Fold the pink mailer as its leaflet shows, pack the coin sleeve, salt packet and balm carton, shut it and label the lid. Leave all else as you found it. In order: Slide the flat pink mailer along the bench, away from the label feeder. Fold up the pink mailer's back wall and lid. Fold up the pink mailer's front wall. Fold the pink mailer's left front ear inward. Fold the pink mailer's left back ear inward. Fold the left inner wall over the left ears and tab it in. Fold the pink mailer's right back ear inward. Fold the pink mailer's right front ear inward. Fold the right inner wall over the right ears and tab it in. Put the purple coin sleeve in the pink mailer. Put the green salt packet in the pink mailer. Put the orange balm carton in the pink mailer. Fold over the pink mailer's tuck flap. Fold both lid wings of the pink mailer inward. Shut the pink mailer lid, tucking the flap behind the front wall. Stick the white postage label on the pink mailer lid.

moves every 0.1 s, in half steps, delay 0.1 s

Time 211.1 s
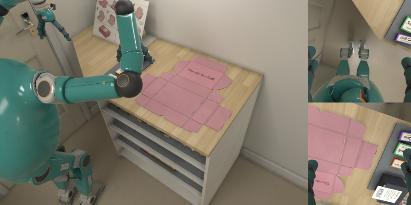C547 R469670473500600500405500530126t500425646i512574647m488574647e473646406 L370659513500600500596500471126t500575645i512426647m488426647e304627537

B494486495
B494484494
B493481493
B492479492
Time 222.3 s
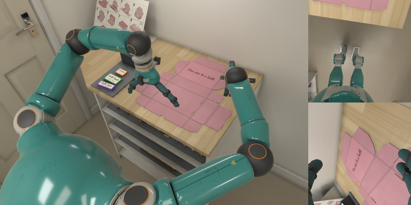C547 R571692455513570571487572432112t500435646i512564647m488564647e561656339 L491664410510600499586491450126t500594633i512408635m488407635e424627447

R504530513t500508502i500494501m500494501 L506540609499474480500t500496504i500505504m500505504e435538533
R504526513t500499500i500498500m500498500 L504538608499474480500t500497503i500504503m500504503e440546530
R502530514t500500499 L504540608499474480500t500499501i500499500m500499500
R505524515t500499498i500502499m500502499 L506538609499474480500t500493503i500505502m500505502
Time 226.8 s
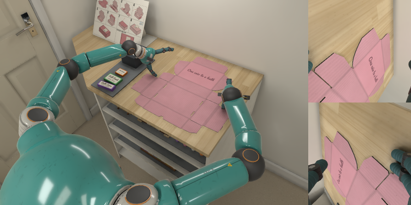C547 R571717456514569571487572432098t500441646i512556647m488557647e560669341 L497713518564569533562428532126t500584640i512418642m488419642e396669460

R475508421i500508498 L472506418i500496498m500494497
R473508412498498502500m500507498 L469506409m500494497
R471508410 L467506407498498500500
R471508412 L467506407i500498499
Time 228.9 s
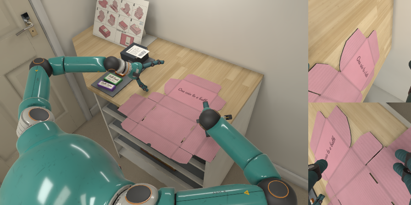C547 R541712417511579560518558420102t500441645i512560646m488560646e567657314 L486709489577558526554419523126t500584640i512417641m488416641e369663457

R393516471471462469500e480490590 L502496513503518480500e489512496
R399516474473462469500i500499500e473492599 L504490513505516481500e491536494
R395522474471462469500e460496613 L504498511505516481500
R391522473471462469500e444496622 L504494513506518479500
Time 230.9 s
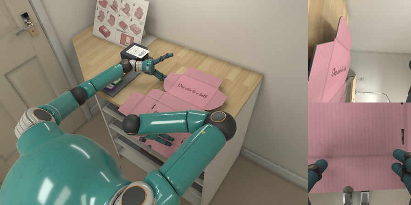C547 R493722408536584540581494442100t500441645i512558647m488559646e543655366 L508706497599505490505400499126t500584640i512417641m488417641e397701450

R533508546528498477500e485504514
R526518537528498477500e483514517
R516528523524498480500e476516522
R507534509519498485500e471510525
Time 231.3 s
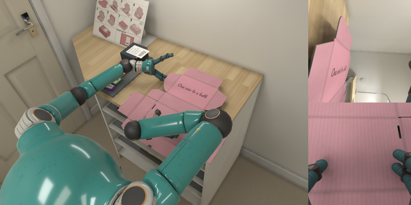C547 R500723418548566557581492441100t500441645i512558647m488559646e540656369 L508706497599505490505400499126t500584640i512417641m488417641e397701450

R502530502512498492500e476502520
R502530498t500499500e483502513
R502528498
Rm500498501
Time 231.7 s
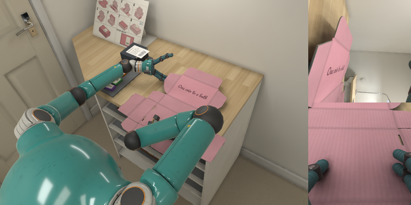C547 R501726420552555565581492442099t500443645i512558647m488560646e535656373 L508706496599505490505400499126t500584640i512417641m488417641e397702450

Rt500497501m500497502
Rm500496502
Rt500496501 Lm500501501
Rt500495500m500495501
R506526499 L504482499500506502500
R504522499t500495499m500495501e495496503 L508450491499514506500
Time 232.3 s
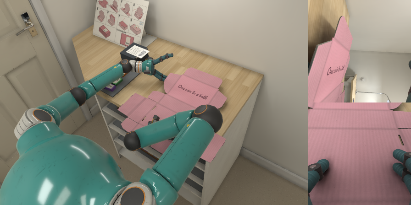C547 R501726420552555565581492442099t500443646i512558647m488560646e534656373 L508706496599505490505400499126t500584640i512417641m488416641e397702450

R504520499t500495499e493492505 L509426483500520512500m500503501
Rt500495499m500495502 L504424476500524514500
Rt500495499 L499432473500526514500m500504502
Rm500495502 L497438471497528516500
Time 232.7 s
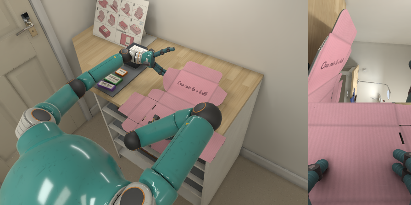C547 R501725420552555565581493441099t500442646i512558647m488559646e534654374 L509693492596512476512401498126t500584640i512417641m488416640e398691455

Rt500495500 L492446464497528516500
Rt500494500m500495501 L485454455496528513500m500504503
Rm500494501 L483466446496530511500
L482474442494530511500m500505503
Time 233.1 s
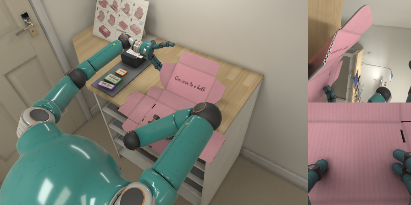C547 R501725420552555565581493441099t500442646i512558647m488559647e534653374 L506681484588521457521402495126t500584640i512417641m488415640e401680458

L485486436492530511500m500507503
L488496431490530510500
L498514429492526513500m500509504
Rt500494499 L512538431496520513500m500509504
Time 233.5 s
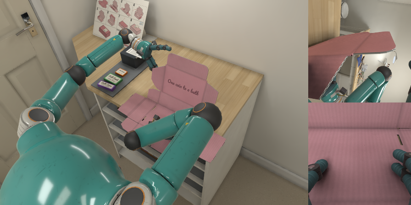C547 R501726420552555565581492441100t500441646i512558647m488558647e534654374 L501677470574527438528404493126t500584640i512417641m488414640e402677459

L519556438501516516500m500507503
L521566447505512517500m500506503
L520570455509508516500m500502501
L513574462511504516500m500499500
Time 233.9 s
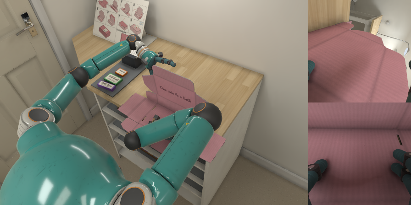C547 R501726420553555565581492441100t500441646i512558647m488558646e534654374 L504687456562536430538409487126t500584640i512417641m488423644e405679458

L501568462516498515500m500496499
Rt500495499 L484562453519488509500m500495498e436510505
L477548457515486505500m500492497
L484526477m500491496
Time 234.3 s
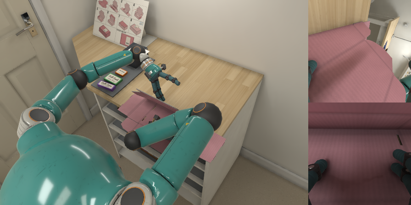C547 R501726420553555565581492441100t500440646i512558647m488558646e534654374 L504701447558550436547415477126t500584640i512417641m488425645e400682458

L490504510492496497500m500489495
L488486547474496483500m500487494
Rm500496502 L475476587462490473500m500485493
Rt500497500 L462480615459486467500m500488494
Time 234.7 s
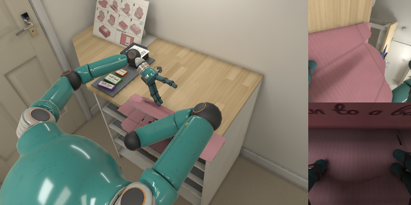C547 R501726420553555565581492441101t500440645i512558647m488557646e533654374 L502701448563545437544412481126t500584640i512417641m488421644e395684457

L435490631468478464500m500492495
Rm500496501 L395498638485466467500m500496497
R502508500e498494500 L382502595498466475500m500500499
R502488500e498470498 L403506508501480482500m500504502
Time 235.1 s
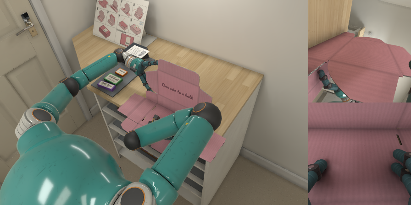C547 R501726420553555564581492441100t500440645i512558647m488558647e533654374 L487697474581514443521402506126t500584640i512417641m488411638e387691455

R507478507486500512500e518456481 L427508443498492486500m500506503
R514480515467504527500t500501500m500501499e546456457 L432508423498494487500m500505503
R517490519453504538500t500503500m500503499e558472445 L432510423498494489500
R516494523450504544500 L432512423498496489500m500502501
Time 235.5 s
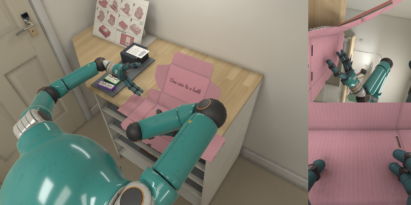C547 R503723421547568556581492441102t500437645i512558647m488554648e537646370 L469698469588504452509401508126t500584640i512417641m488415640e362697447

R518494525450506544500 L434512424498496487500
R518496525450506544500t500501500 L434514424496496487500
R511506518461502536500 L434522424496496487500
R505520509480500519500m500501500 L436528426498496487500e437520418
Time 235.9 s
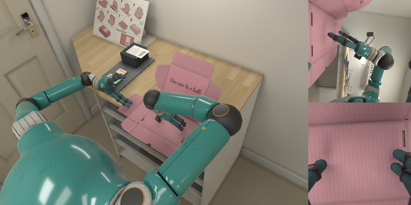C547 R506722426522595523580496440100t500440645i512558647m488557647e545644362 L454701453590496456500400509126t500584640i512417641m488417641e342700433

R500528502 L441540429498496486500e448524416
R500528498 L446554434500496486500
R498522498 L452566439501494484500
R501520496 L455570442503494484500
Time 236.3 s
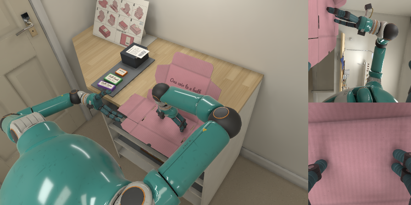C547 R506726427514598515580498440101t500440645i512558647m488559646e545647363 L441709438591487460490401510126t500584640i512417641m488417641e330706414

L469556456502496488500
Rm500498501 L487528480
hold
hold
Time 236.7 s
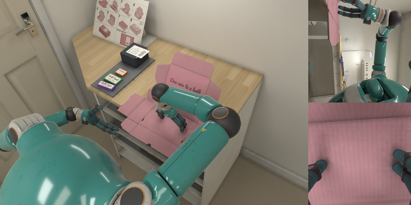C547 R506726427514598515580498440101t500441645i512558647m488559646e544648363 L434720429591479464481402508126t500584640i512417641m488417641e328713400

Rt500501501
Rm500498501
Rm500497501
L499502504
hold
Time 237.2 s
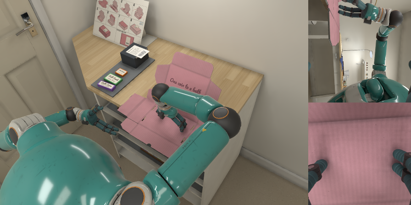C547 R506726427514598515580498440101t500441645i512558647m488559646e545648363 L434720429591479463481402508126t500584640i512417641m488417641e328713401

Rm500497502
hold
hold
Rm500496502 L547506478498498498500t500491505i500508505m500507504
R503522496 L592512451499498496500t500488505i500512505m500510505
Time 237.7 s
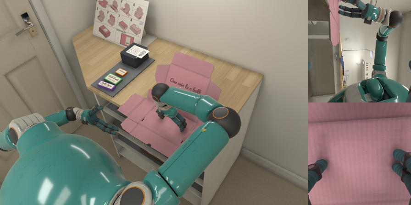C547 R506726427514598515580498440101t500441646i512558647m488559646e544648363 L434720429591479463481402508126t500584640i512417641m488417641e328713401

R503524496500500500500 L608514441499498496500t500488504i500512504m500510505
L601508444499498496500t500492502i500511502m500509503e550546503
L570478461500498500500i500512501m500512502
R503524496498500500500m500495501 L536448480503498509500i500512500m500513500
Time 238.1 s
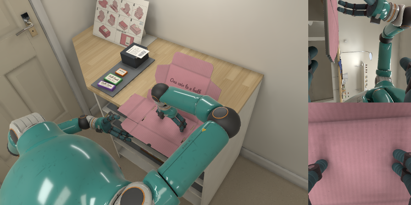C547 R506726427515598515580497440101t500441646i512558647m488559647e544648363 L455722417590476465477403509125t500571645i512430646m488427646e338723400

L521434498507498519500t500497500i500505500m500511500
L525434508510500526500t500491500i500499500m500504500
L535440522511500528500t500491500i500504502
Rm500495501 L543450534511500528500t500497502i500514504m500504501
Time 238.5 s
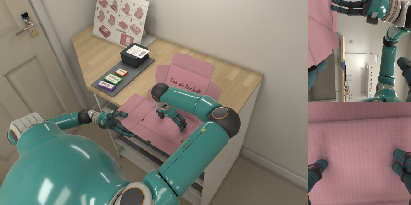C547 R506726427515598515580497440101t500441645i512558647m488559646e544648363 L461710415593489464490401504114t500567646i512429644m488441647e336714413

L549466543514504527500t500491503i500523504m500512501
Rm500494502 L552482550514508525500t500481503i500529504m500520501
Rt500502501 L550496551512510522500t500476501i500530502m500520500
L544508548511514518500t500481499i500526501
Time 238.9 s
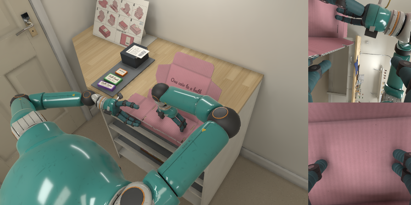C547 R506726427515598515580498440101t500440645i512558647m488559646e544648363 L470703422591513461512401496094t500555649i512438646m488450648e342692438

L535520543510516514500t500513496i500494499m500485499
Rm500494501 L527526533507514509500i500483499
Rt500502500 L517520521505508505500i500478498
L505510509i500481497
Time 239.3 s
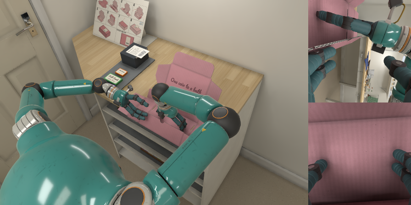C547 R507726427515598515580497439101t500440646i512558647m488559647e544648364 L478705430584525453522403489084t500552647i512453648m488449648e354688447

L487494494500492498500i500482496e477478494
L469480478498486498500i500482496e452462486
Rt500503501m500493502 L455480468498486498500i500486497e441458476
R501520494 L445492468500490500500
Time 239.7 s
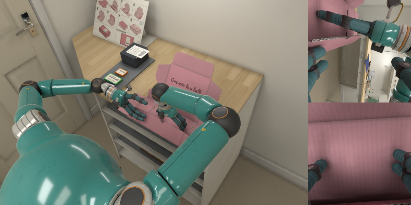C547 R507726427515598515580497439101t500440645i512558647m488559646e544648364 L475703428586525456522403489101t500559645i512438646m488442647e350684446

R501502494 L435504477502494502500i500497499
R499482492500492502500 L432514482501498506500i500501500
R496464477502460511500t500503501 L447514487i500509502
R493456460504426521500t500499500m500502499 L470510495i500510502
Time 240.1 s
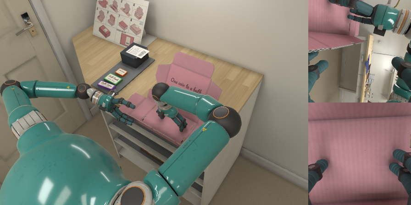C547 R507725426514598515581497441097t500442646i512558647m488554648e545647363 L462703423588527462525404490105t500559645i512431644m488442647e336675438

R492460450505410527500m500505499 L482508501i500509502
R492462452505406527500 L483508503
R492468454504404525500 L483506507
R491480456504404525500m500502499 L484506509498500500500
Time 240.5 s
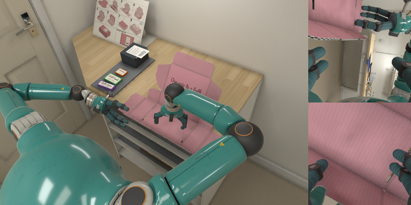C547 R504715417486597518599515498099t500441646i512558647m488556647e556647347 L456705422588527461525404490101t500560645i512441646m488442647e332675433

R493506460506404523500e517534474 L486504512
R496532467509410520500 L485504514
R497544481506442511500 L485506514
R499542494 L486506512500502498500
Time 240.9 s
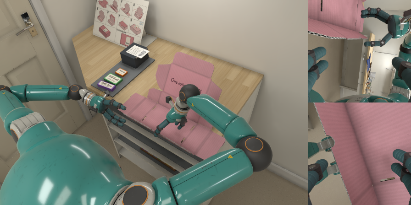C547 R502716408461592503573528562100t500441646i512558647m488558646e560654341 L452706425588527461525404490100t500559645i512442646m488442647e329676431

R500536500 L485504514
R500528502500504500500 L487504514
R492522509502526502500 L488504512
R487520516501552504500m500503501 L487506516
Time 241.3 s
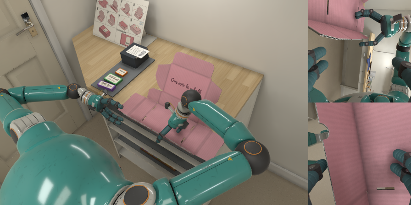C547 R502722408461592502568527568098t500441646i512558647m488556646e560658341 L449707428588526461524403490100t500559645i512442646m488442647e328677429

R484518520499562506500 L487506516
R486518522497562506500m500505502e500494500 L487504516498500498500
R490518521497554506500m500505502 L489504516
R493518517497544508500m500505502 L489504516
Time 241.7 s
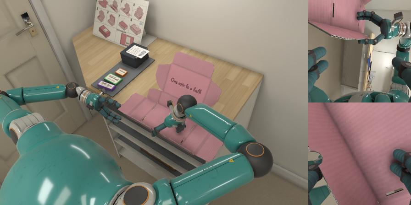C547 R500722413466592521590525536099t500441646i512558647m488556646e561656339 L446708431588525461523403490100t500559645i512442646m488442647e326679427

R496518511497530508500t500500499m500506501 L491504519
R497520506495516507500 L491504517500500498500
R498520502
Rm500506501 L499502504
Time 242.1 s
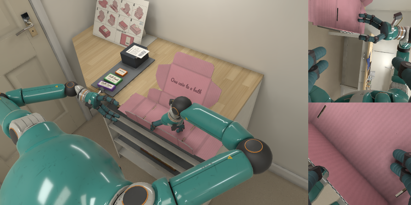C547 R500722416471592528596525515099t500441645i512558647m488557647e560654340 L444708434589524461522403490100t500559645i512442646m488442647e326680425

L502500502
R500520500499502508500
Rm500506500
Rt500500501
L504500503
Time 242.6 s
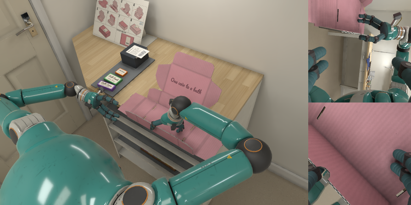C547 R499721416472592528596525514100t500441645i512558647m488557647e560654340 L443708434589524461522403490100t500559645i512442646m488442647e325681425

Rm500507500 L512502512500502500500
R500522502497502508500t500501500 L524502516
L541502497
R500522500499502508500m500507499 L558500482500502502500
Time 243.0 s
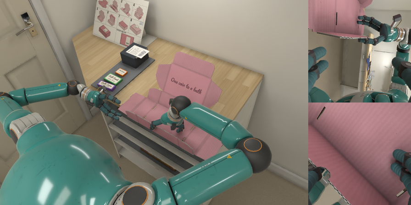C547 R499721416472592528596525513100t500441646i512558647m488558647e560654341 L447708436588524460521403490100t500559645i512442646m488442647e328682428

L565498509500508500500e557530546
L571496547500514500500e580544556
R502520500 L577498550500520502500e597546559
L582498528502526500500e608540557
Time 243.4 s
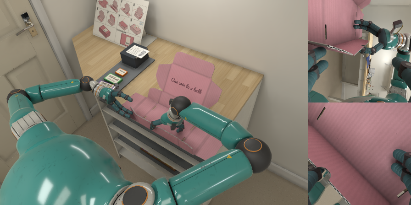C547 R499722416472592528596525513100t500441645i512558647m488558646e560654341 L461708439585524453521403489100t500559645i512442646m488442647e340688437

L579498501502528500500
L570498482500530500500
L552500468500528500500
L535500463500524500500
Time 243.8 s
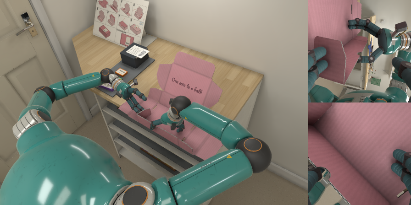C547 R499722416472592528596526513100t500441645i512558647m488558646e560654341 L477707437572524435518403484101t500559645i512442646m488441647e362695448

L521502463500518500500
Rm500507501 L512502468500514500500
L505502483m500502500
L498502500
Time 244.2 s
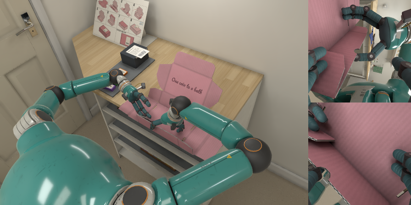C547 R499722416472592528596526513100t500441645i512558647m488558646e560654341 L480707429563525426516403481101t500559645i512442646m488441647e372697450

L477502525500490500500
L453500547500480500500
L434500554498472500500m500501500
Rm500508499 L430500553500468498500
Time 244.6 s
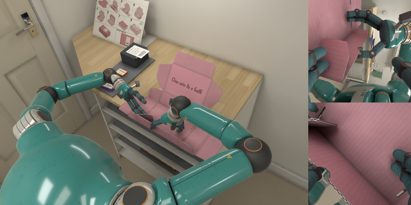C547 R499721416472592528596525513100t500441645i512558647m488558647e560654341 L474707436570524433518403483100t500559645i512442646m488442647e365696448

L463502575512480492500m500499500
L502504604525494484500m500499500
L524506620530500481500
L526512618531500483500
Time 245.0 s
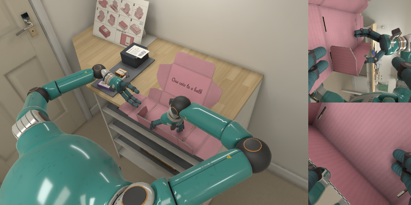C547 R499721416472592528596526513100t500441645i512558647m488558647e560654341 L468708454580525445512404474100t500559645i512442646m488442647e356694445

L534528607530498481500
L546542587526500480500
L555532532516504489500
L557508477505506497500
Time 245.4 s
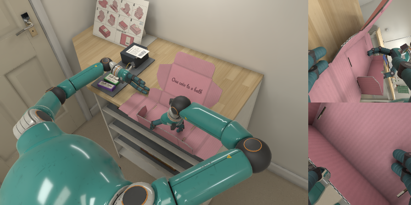C547 R499722416472592528596526513100t500441645i512558647m488558646e560654341 L476714474583524450498411455100t500559645i512442646m488442647e373699449

L527478448491502507500e487492502
L496458440482498513500
L498454439477492514500
L521462439477486514500
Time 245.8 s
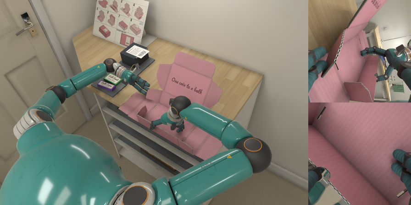C547 R499722416472592528596526513100t500441645i512558647m488558646e560654341 L480708463581524447503408462101t500559645i512442646m488440646e373698450

L543474449480480511500m500503500
L559486462483474507500
L563498478487472506500
L559508490489472504500m500502501
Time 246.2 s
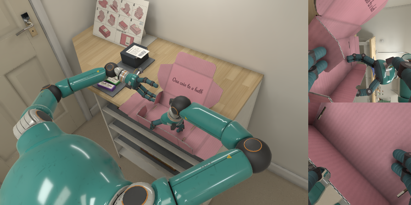C547 R499721416472592528596526513100t500441645i512558647m488558646e560654341 L490703453587524457515404477101t500559645i512441646m488442646e369695450

L547514498494474501500
L534516502498480500500m500499500
L517512505i500501500
L501506506i500501500
